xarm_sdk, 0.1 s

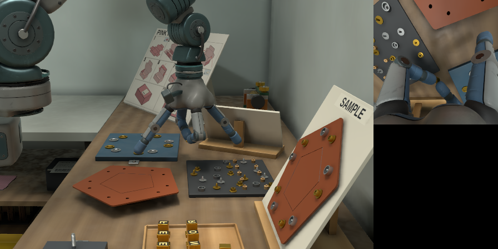R 522 -85 42, 1 -1 -100, 14 99 0, 6, tips 0 -12 127, 116 0 145, 0 13 127, -115 0 146. Base. Camera 81 -976 358, 42 87 -26, 90 -44 0
arm.set_servo_cartesian([522.0, -84.9, 42.0, -179.7, 0.5, 171.7])
arm.set_gripper_position(32)
arm.move_thumb(0.0, -12.0, 127.2)
arm.move_index(116.3, 0.0, 144.8)
arm.move_middle(0.0, 13.1, 127.3)
arm.move_ring(-114.7, 0.0, 146.0)
base.move(0.0, 0.0, 0.0)

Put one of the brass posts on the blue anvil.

arm.set_servo_cartesian([488.2, -48.6, 49.9, -180.1, 0.1, 167.2])
arm.set_gripper_position(20)
arm.move_thumb(0.0, -11.1, 127.2)
arm.move_index(115.9, 0.0, 145.1)
arm.move_middle(0.0, 11.8, 125.9)
arm.move_ring(-114.8, 0.0, 146.1)
